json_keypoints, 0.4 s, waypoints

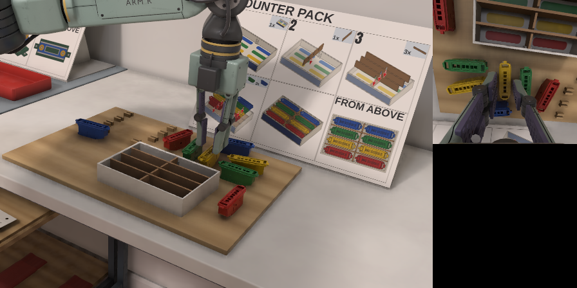R 738 -180 885, 0 0 -100, -3 100 0, 24. Camera 44 -477 1236, 83 34 -43, 42 -90 10
{"arm": {"points": [737.8, -180.6, 1004.7, 738.3, -202.4, 884.7, 737.1, -158.4, 884.8]}}

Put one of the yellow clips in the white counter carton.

{"arm": {"points": [737.5, -180.7, 989.8, 738.4, -202.5, 869.8, 737.1, -158.5, 869.9]}}
